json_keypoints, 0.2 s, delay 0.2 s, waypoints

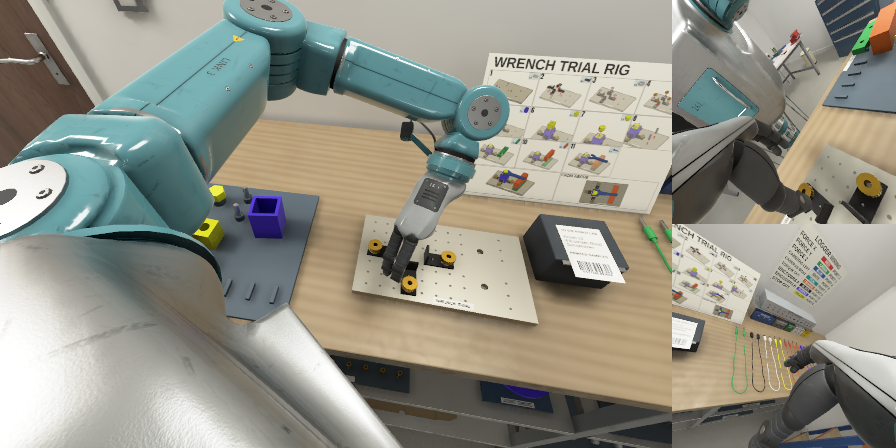R 538 -280 345, 1 1 -100, 100 0 1, 96, tips 15 -12 123, 21 106 124, 4 106 125. L 373 204 112, -4 -1 -100, 95 32 -5, 69, tips 15 -5 125, 24 -89 126, 6 -89 126. Base. Head 50 50. Camera 105 58 519, 42 49 -76, 76 -65 0
{"right": {"points": [537.0, -281.1, 464.7, 479.7, -280.0, 344.4, 595.6, -280.3, 345.0], "thumb": [15.0, -12.0, 123.1], "index": [21.2, 105.6, 124.2], "middle": [4.1, 106.3, 125.3]}, "left": {"points": [378.0, 205.4, 232.3, 415.1, 218.2, 110.4, 330.4, 189.8, 114.4], "thumb": [15.2, -4.5, 124.7], "index": [24.2, -89.4, 125.8], "middle": [6.4, -88.6, 125.6]}, "base": [0.0, 0.0, 0.000], "head": [0.868, 0.867]}

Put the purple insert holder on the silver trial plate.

{"right": {"points": [536.4, -279.0, 464.5, 478.8, -278.7, 344.3, 594.8, -278.6, 344.8], "middle": [4.0, 106.3, 125.3]}, "left": {"points": [350.1, 277.9, 234.8, 374.9, 307.7, 112.8, 316.7, 239.9, 117.2], "thumb": [15.3, -4.0, 124.6], "index": [24.2, -89.7, 125.8], "middle": [6.4, -88.9, 125.6]}, "base": [0.0, -0.2, 0.000], "head": [0.866, 0.866]}
